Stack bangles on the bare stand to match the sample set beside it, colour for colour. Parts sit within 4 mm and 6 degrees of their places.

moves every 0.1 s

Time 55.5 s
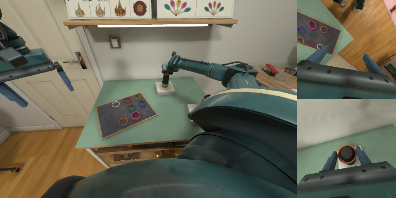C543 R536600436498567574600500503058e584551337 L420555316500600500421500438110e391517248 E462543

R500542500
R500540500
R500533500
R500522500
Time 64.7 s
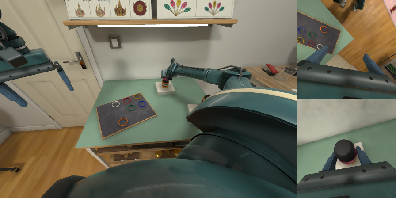C543 R537611436498567574600500503058e582555337 L420555316500600500421500438110e391517248 E462543

R500520500
R500511499500500500512
hold
R500501500
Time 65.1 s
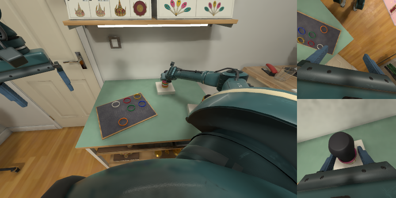C543 R537615436498567574600500503070e581557337 L420555316500600500421500438110e391517248 E462543

hold
hold
hold
R500494490500499500504
R501488479
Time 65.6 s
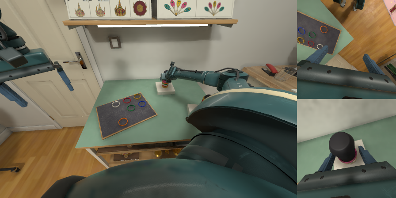C543 R536614435498567574600500503074e582556337 L420555316500600500421500438110e391517248 E462543

R502482469500498500500
R500480463500497500500
R493484460500495500500
R484491460499494500500
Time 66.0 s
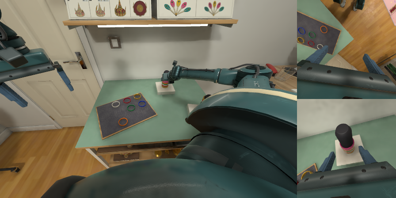C543 R536607420495566575600500508074e592549330 L420555316500600500421500438110e391517248 E462543

R471500461499491500500
R461507462500489500500
R457511462500488500500
R455511460499487500500
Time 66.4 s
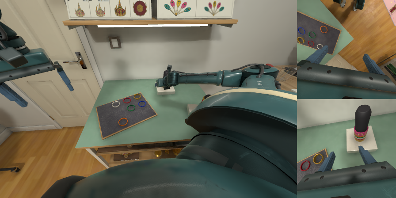C543 R521608404484566573598500522074e593549329 L420555316500600500421500438110e391517248 E462543

R457511461499488500500
R457511462500488500500
R457511461500488500500
R457510461500488500500e484513510
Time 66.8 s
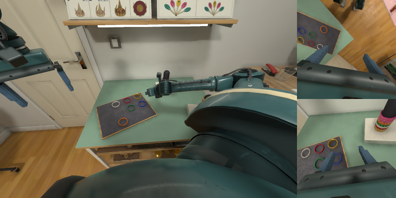C543 R503613388472567569592500539074e588555332 L420555316500600500421500438110e391517248 E462543

R457510461500488500500
R457510462500487500500
R457512460499486500500
R458510462500486500500
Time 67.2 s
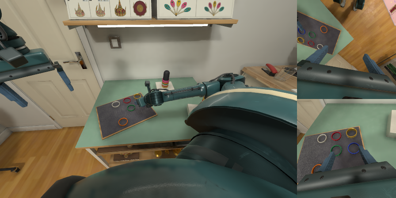C543 R485617372459567562584500555074e580562337 L420555316500600500421500438110e391517248 E462543

R458511462500487500500
R460512463500488500500
R460513463500489500500
R462514465500491500500
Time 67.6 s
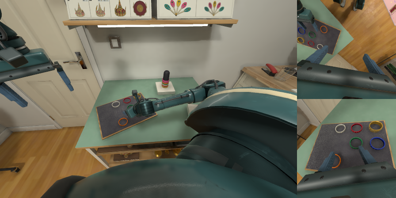C543 R467622356449567554573499569074e568571339 L420555316500600500421500438110e391517248 E462543

R468512471500493500500
R477509479500494500500
R488505489
hold
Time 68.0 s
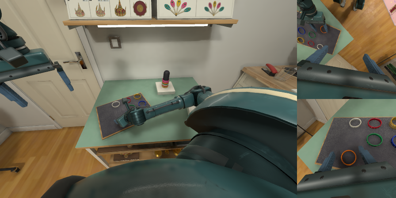C543 R457626347445567550567499575074e559578339 L420555316500600500421500438110e391517248 E462543

hold
hold
hold
R501509500
R501517500
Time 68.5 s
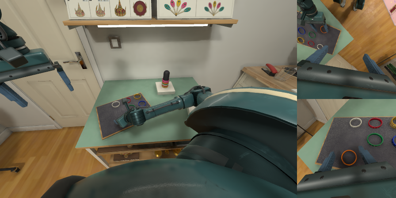C543 R457627347445567550567499575074e559578339 L420555316500600500421500438110e391517248 E462543

R501521499
R501519499
R501515499
R501509500
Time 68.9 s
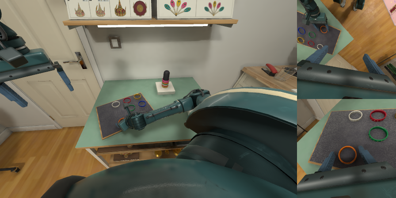C543 R457635347445567550567499575074e559581337 L420555316500600500421500438110e391517248 E462543

hold
R500501500
hold
R500500500500500500480
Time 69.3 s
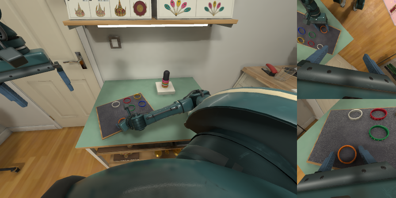C543 R457636347445567550567499575074e559581337 L420555316500600500421500438110e391517248 E462543

hold
hold
hold
hold
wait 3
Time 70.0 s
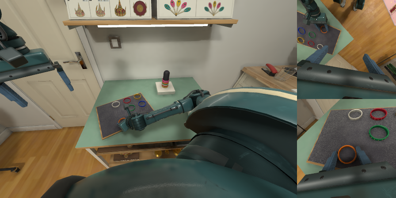C543 R457636347445567550567499575058e559581337 L420555316500600500421500438110e391517248 E462543

R500488501
R502476502
R507466508
R513462515500501500500
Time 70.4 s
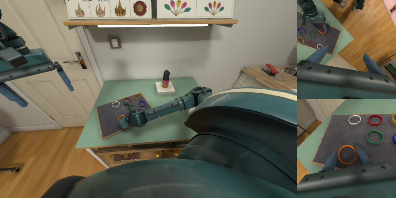C543 R459628348445567550567499575058e561577339 L420555316500600500421500438110e391517248 E462543

R521466525500506500500
R528474533500511500500
R533478540500513500500
R537479543500513500500
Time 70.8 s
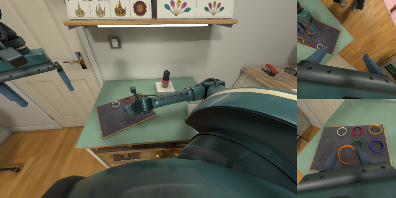C543 R470615361452567556575500566058e570567340 L420555316500600500421500438110e391517248 E462543

R538479543500512500500
R537479543500511500500
R537479544500511500500
R537479543500511500500
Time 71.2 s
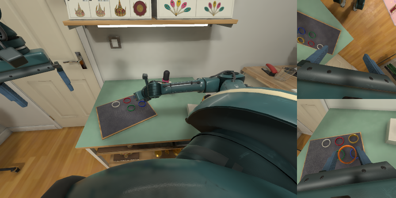C543 R485607379461567563585500552058e581558337 L420555316500600500421500438110e391517248 E462543

R538478544500512500500
R538479543500512500500
R537479543501512500500
R537480543501511500500
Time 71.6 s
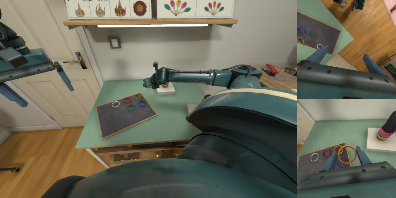C543 R501598397473567569593500537058e587552334 L420555316500600500421500438110e391517248 E462543

R538480544500513500500
R539483543500514500500
R540487545500513500500
R539492544500510500500
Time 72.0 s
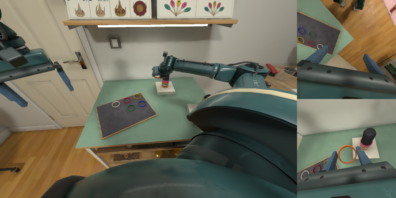C543 R518591415486567573598500519058e588549333 L420555316500600500421500438110e391517248 E462543

R539495545501510500500
R537498544501510500500e492500506
R531501536500509500500e491499507
R522502526500507500500e492502505
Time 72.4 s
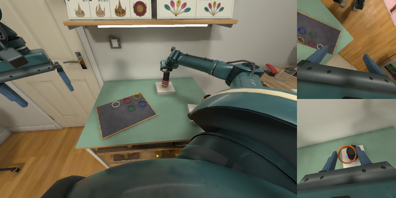C543 R533590433496567574600500506058e585549336 L420555316500600500421500438110e391517248 E462543

R512501513e495501504
Re499499501
hold
hold
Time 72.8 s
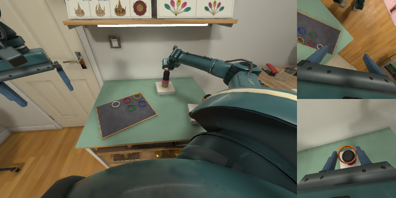C543 R536590436498567574600500503058e584549336 L420555316500600500421500438110e391517248 E462543

hold
hold
R500510500
R500520500
R500529501
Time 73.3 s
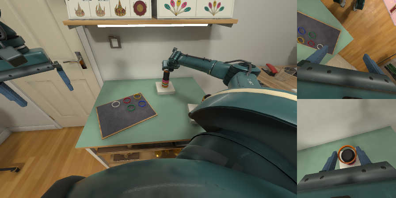C543 R537594436498567574600500503058e584550336 L420555316500600500421500438110e391517248 E462543

R500531501
R500533500
R500533500
R500525500
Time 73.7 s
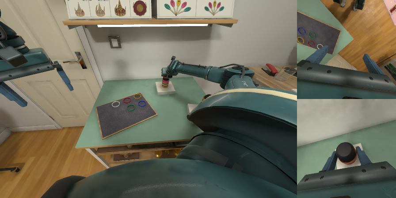C543 R536607436498567574600500503058e582554337 L420555316500600500421500438110e391517248 E462543

R500514500500500500512
R500505500
hold
hold
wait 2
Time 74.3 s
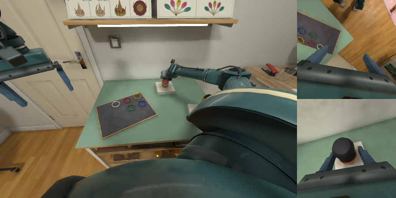C543 R537611436498567574600500503070e582555337 L420555316500600500421500438110e391517248 E462543

R500495490500499500504
R501489479
R502482469500498500500
R500480464500496500500
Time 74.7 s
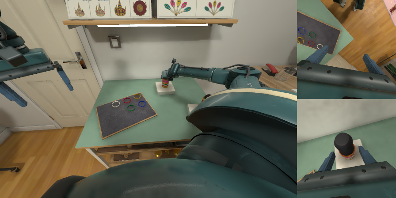C543 R537607429497567574600500505074e588551334 L420555316500600500421500438110e391517248 E462543

R491485462500495500500
R480494462500493500500
R467505466499491500500
R457514469499490499500
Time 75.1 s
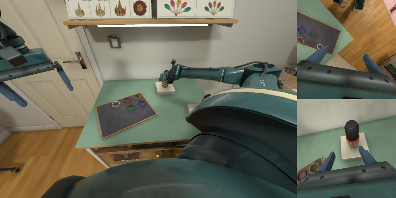C543 R529603413489567574599500514074e593547329 L420555316500600500421500438110e391517248 E462543

R452517472500490500500
R452518472500490500500
R453518471500489500500
R452517471500489500500
